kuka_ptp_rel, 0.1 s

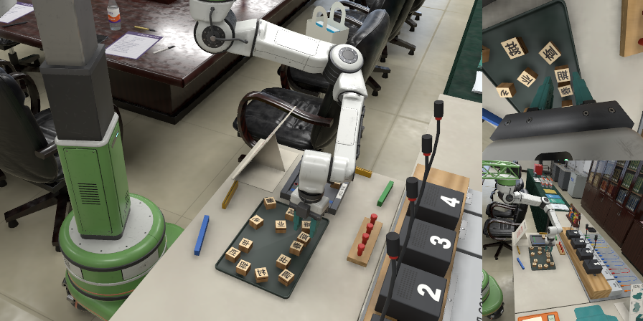R joints 2 81 116 95 -77 -66 20, 605 -329 61, 0 0 -100, 85 -53 0, 39. Torso joints 485. Base. Camera 429 -1313 1042, -1 80 -61, 100 3 3

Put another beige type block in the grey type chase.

PTP_REL {A1 0.20, A2 -0.83, A3 0.36, A4 -0.82, A5 0.60, A6 0.41, A7 0.20}
